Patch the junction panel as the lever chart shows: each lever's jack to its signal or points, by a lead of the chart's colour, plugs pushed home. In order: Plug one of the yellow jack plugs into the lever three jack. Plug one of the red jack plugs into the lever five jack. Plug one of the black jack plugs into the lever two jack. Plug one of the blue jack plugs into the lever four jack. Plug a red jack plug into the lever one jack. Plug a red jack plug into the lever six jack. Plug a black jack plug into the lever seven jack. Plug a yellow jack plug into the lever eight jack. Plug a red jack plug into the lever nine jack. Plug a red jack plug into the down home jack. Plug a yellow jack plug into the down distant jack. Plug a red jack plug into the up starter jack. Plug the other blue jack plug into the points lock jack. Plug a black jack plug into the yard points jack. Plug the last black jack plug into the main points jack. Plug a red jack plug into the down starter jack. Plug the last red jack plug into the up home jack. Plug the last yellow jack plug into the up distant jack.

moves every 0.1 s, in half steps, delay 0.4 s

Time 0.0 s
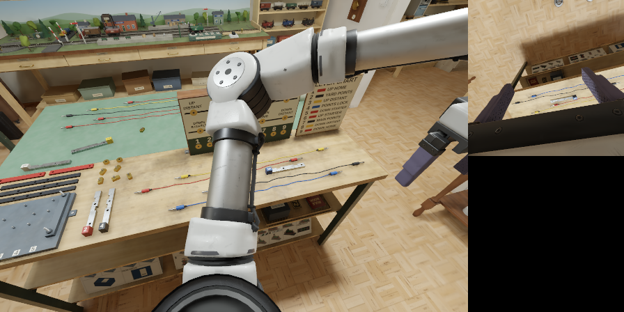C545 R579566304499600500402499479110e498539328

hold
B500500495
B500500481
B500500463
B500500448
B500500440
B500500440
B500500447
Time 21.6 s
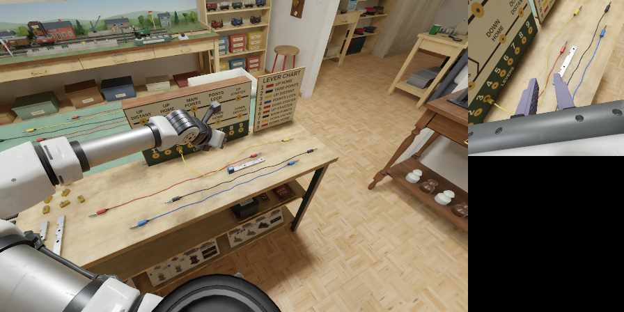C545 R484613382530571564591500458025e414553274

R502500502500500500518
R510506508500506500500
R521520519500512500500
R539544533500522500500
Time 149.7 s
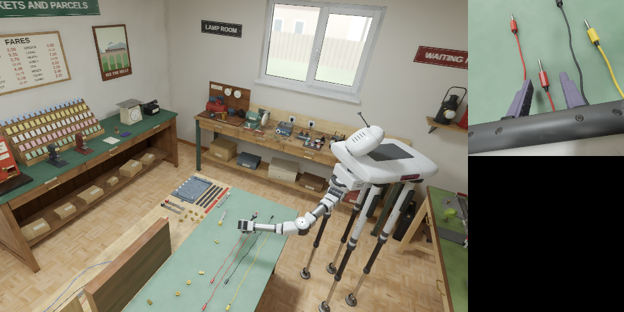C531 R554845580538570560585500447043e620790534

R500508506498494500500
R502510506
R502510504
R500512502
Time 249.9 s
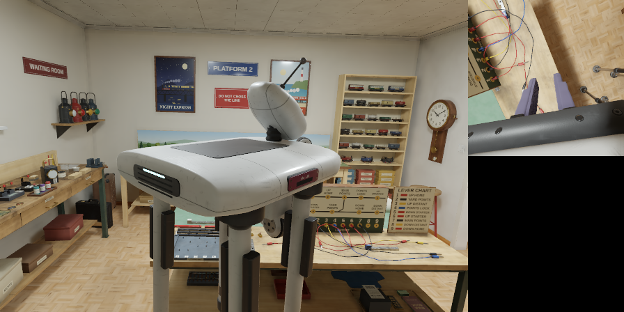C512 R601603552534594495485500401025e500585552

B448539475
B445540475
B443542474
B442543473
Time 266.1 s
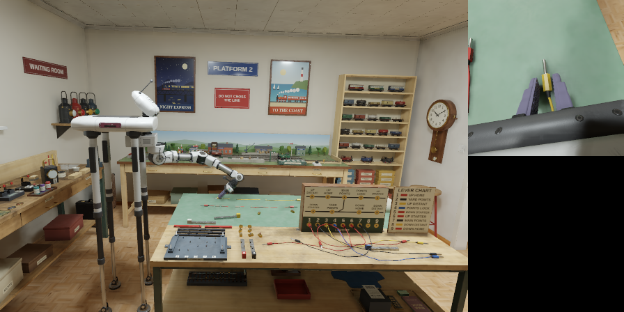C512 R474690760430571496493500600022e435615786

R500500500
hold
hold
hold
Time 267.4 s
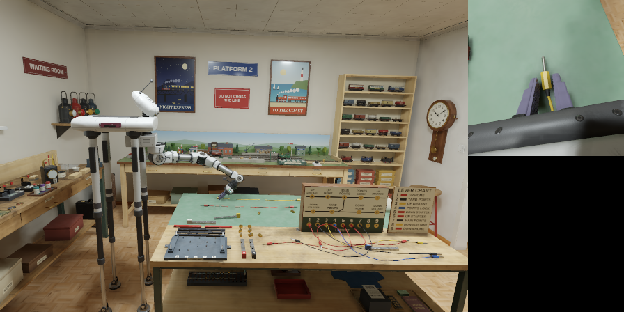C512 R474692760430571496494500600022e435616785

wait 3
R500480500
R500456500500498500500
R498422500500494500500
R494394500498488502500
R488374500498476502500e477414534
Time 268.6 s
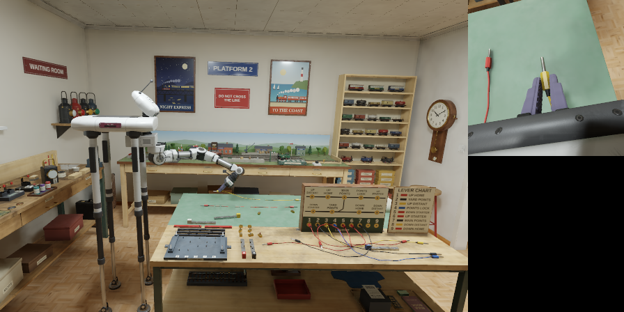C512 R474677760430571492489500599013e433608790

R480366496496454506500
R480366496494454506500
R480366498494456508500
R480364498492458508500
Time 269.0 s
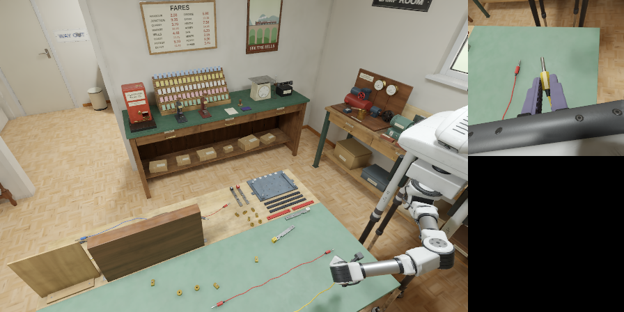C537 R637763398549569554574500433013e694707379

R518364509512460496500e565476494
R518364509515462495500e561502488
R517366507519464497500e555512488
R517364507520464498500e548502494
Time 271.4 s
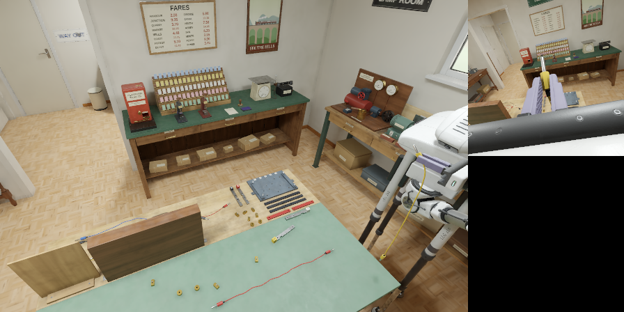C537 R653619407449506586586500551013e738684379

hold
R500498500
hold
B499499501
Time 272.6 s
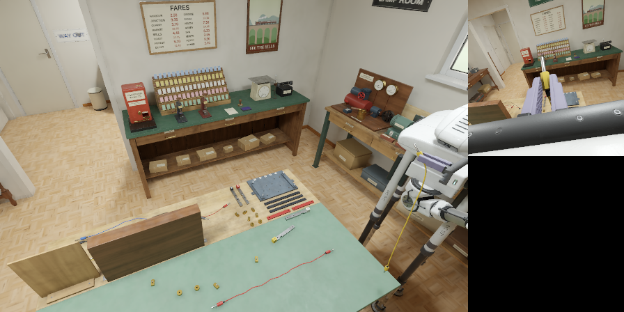C537 R655619409448506585585500552013e740684381

B482482517
B481480519
B479479520
B477477521
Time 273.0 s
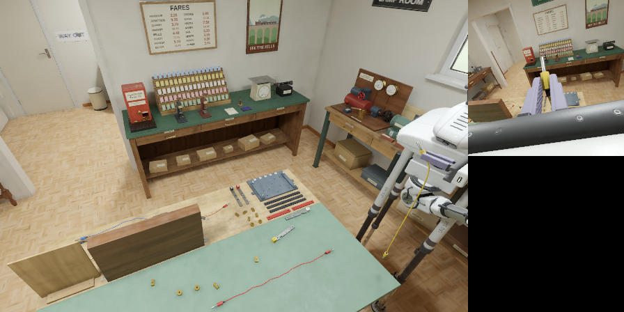C537 R659619412445506583583500555013e745684387

B475475523
B474473525
R499500502 B473471526
B472470528
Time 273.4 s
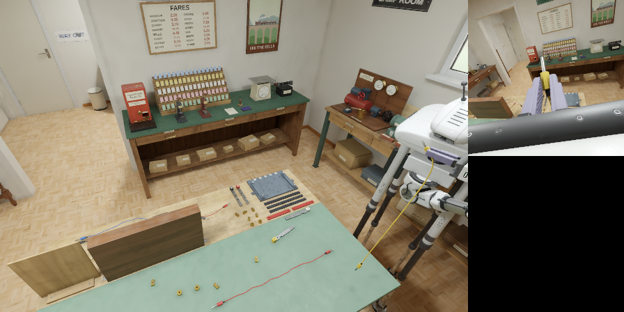C537 R665619416441506580581500559013e753684397

B470469529
B468467531
B467465532
B466464533
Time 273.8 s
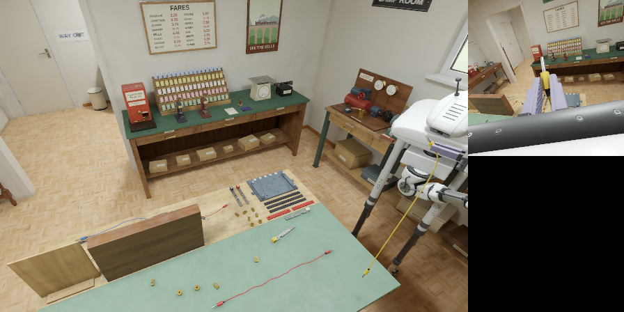C537 R675619424434506575575500566013e762684410

B464463534
B463461535
B462460537
B461459538
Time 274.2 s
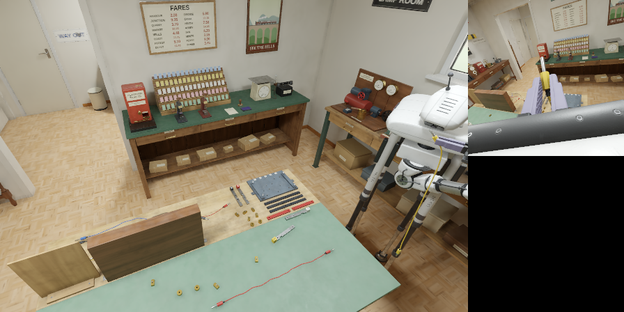C537 R684619433429506570570500571013e773684428

B460458539
B459457539
B459456540
B458455541
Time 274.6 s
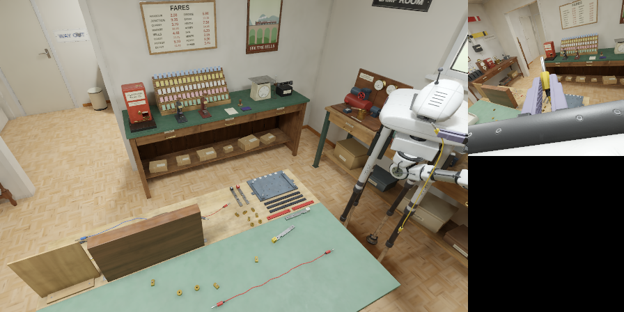C537 R695619447421506561561500579013e783684450

B457454542
B456453543
B455452544
B455452544
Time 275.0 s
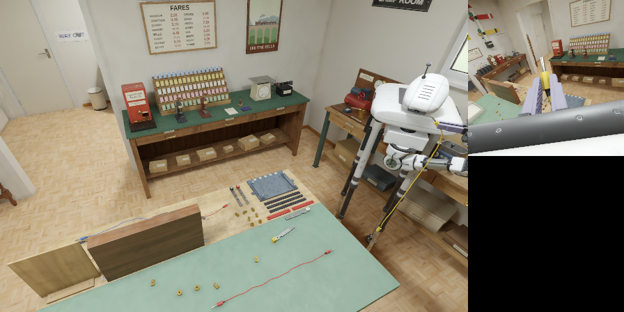C537 R704619463414506551551500586013e791684475

B455451544
B454451545
B454450545
B454450545
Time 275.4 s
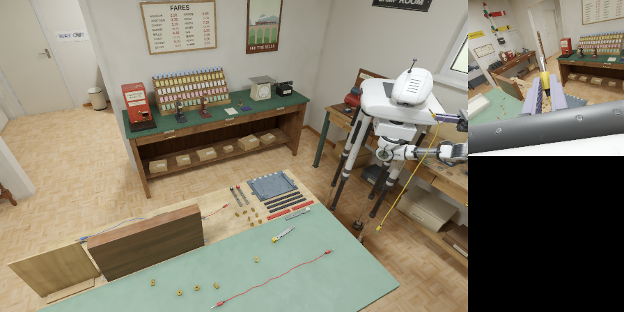C537 R712619478409506541541500591013e797684503

B454450545
B453450546
B453450546
B453450546
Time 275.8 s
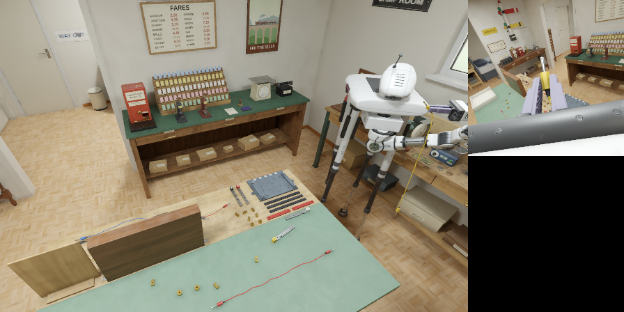C537 R718619500404506527527500596013e799684534

B454451545
B454451545
B454451545
B454451545
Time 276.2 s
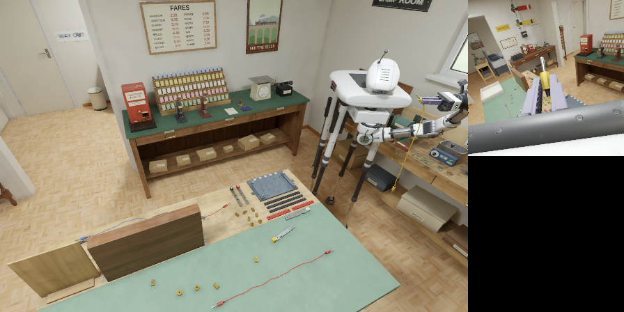C537 R722619520401506514514500599013e797684565

B455451544
B455452544
B456452543
B456453543
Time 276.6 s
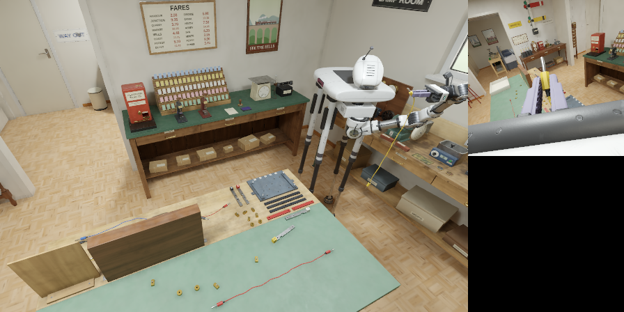C537 R723619538400506503503500600013e792684595

B457454542
B457455541
B458456540
B459457540
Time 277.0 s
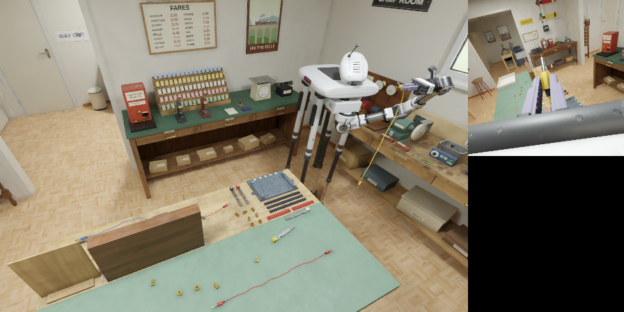C537 R721619557401506490490500599013e782684623

B461458539
B462459538
B462460536
B463462535
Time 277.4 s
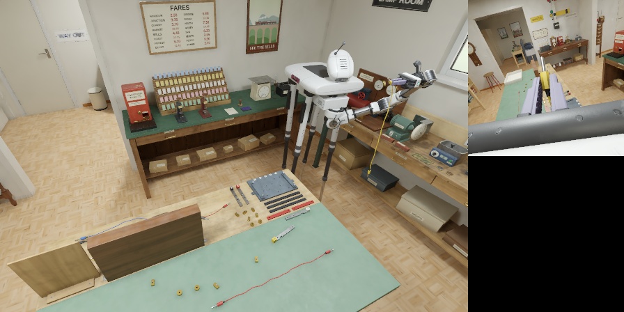C537 R716619578403506476476500597013e769684648

B465463534
B466464533
B467465532
B468467530
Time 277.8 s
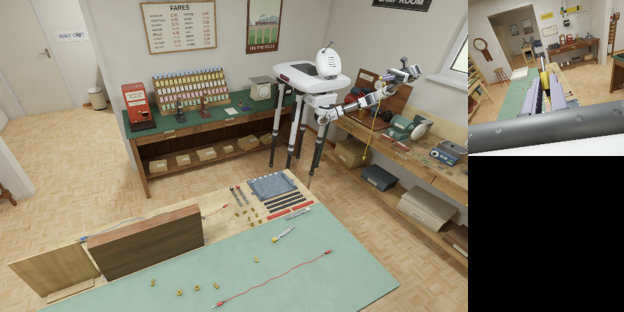C537 R711619594406506466465500594013e756684670

B470469529
B471471528
B473472526
B475473524
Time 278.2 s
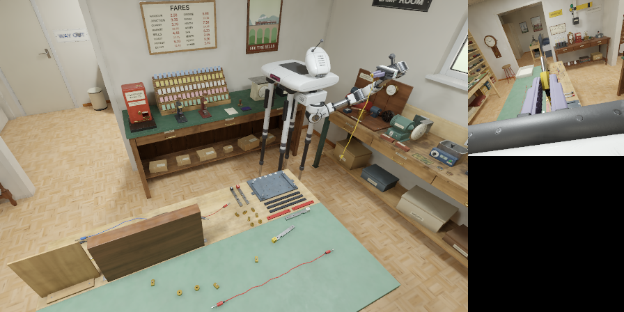C537 R705619605410506458458500591013e741684687

B476475523
B477477522
B479479520
B481481518
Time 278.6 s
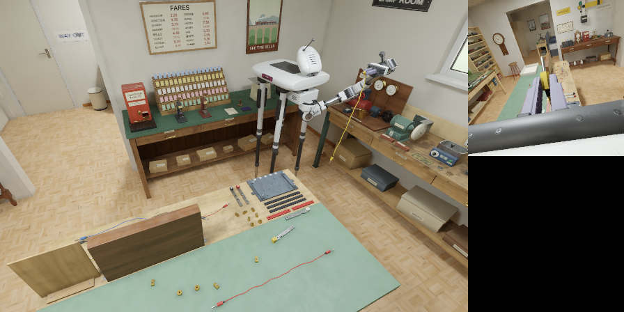C537 R699619617413506450450500587013e728684701

B483482516
B485484515
B486486513
B488488511
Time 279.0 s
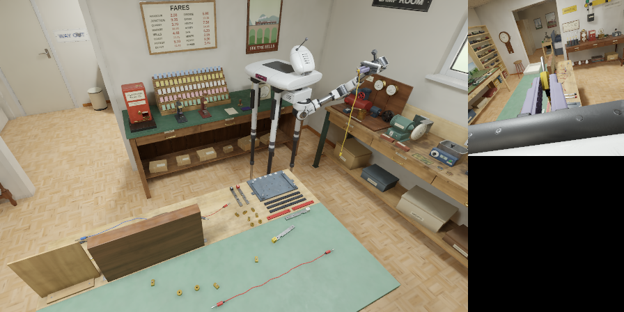C537 R693619626417506444444500583013e717684711

B490490509
B492492508
B494494506
B496496504
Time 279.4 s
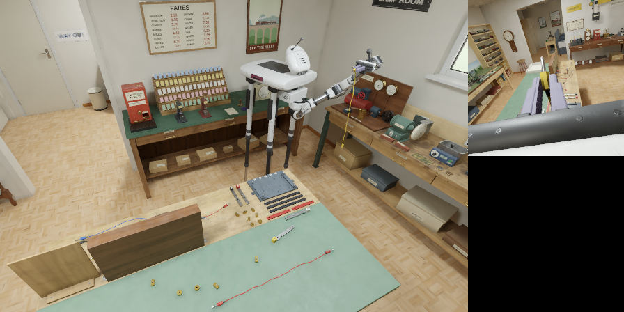C537 R689619630419506441441500581013e709684717

B497498502
hold
B500498500
B500496500
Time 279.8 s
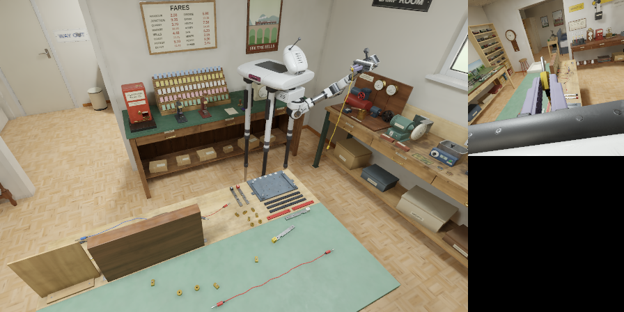C537 R687619633421506439439500579013e705684721

B499494501
B498492501
B497489500
B497487500
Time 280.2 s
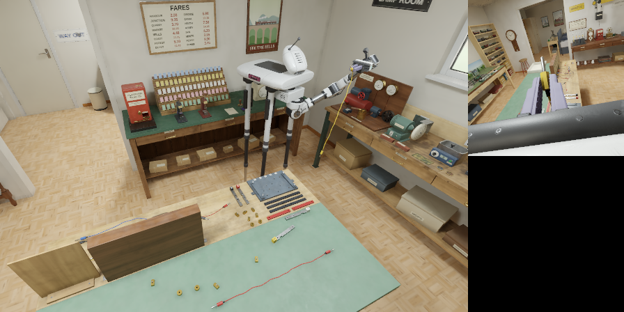C537 R687619633421506439439500579013e704684721

B496486501
B496484501
B496482501
B496480501
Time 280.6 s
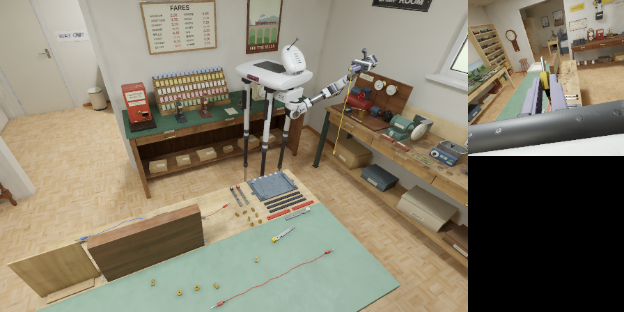C537 R683619632421506439439500579013e701684720

B495478501
B494476500
B494474500
B493473501
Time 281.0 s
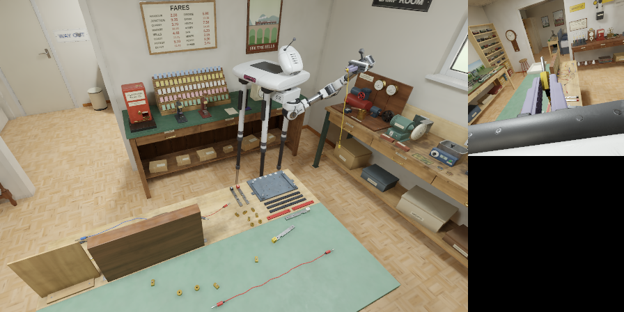C537 R678619629421506439439500579013e695684717

B493471502
B493469501
B493467501
B492466501
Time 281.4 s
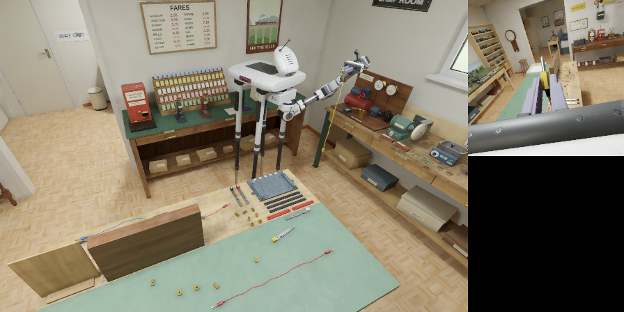C537 R668619624421506439438500579013e686684712

B491465502
B491464501
B491462501
B491460501
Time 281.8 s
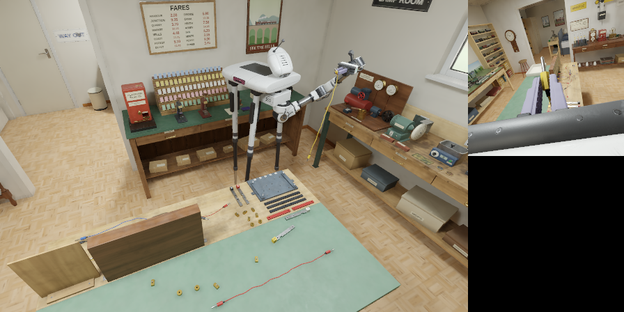C537 R656619617422506438438500579013e674684706

B491459502
B490459502
B490458502
B490456501
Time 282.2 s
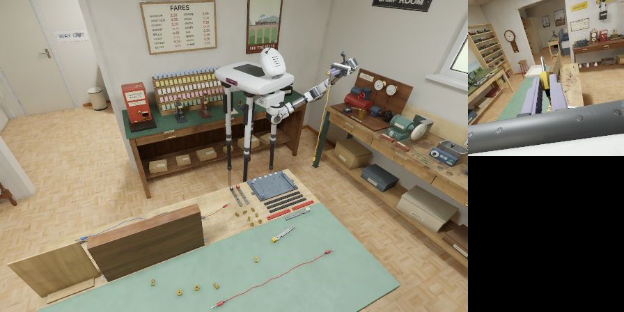C537 R642619610422506438438500578013e661684699

B490455501
B489455502
B489454502
B489454502
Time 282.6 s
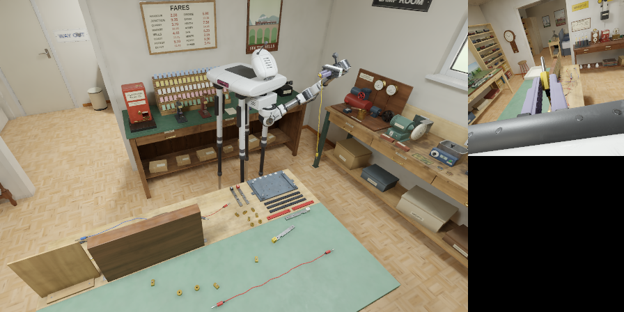C537 R627619602422506438437500578013e645684691

B489453502
B489453502
B489452501
B489452501
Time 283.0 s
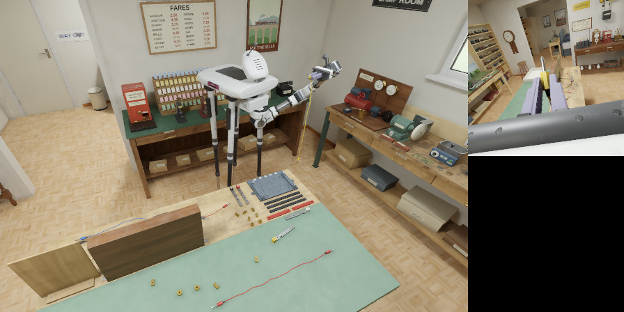C537 R612619594422506437437500578013e628684682

B489452502
B489452502
B489452502
B489453502
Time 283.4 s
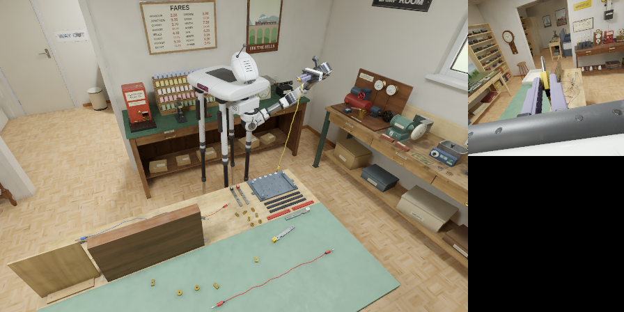C537 R595619585423506437437500577013e610684673

B489453502
B489453502
B489453502
B489454501
